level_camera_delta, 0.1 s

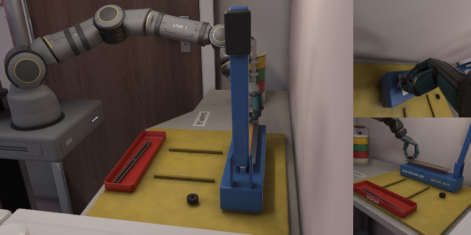R 169 376 886, 0 100 1, 46 1 -89, 19, tips 12 23 104, 19 55 105, 3 55 105. Base. Camera 491, -3 39 92, 100 7 0

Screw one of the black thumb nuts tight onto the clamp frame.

R499500499499452500499t500502499i502501499m500501499 B500500500
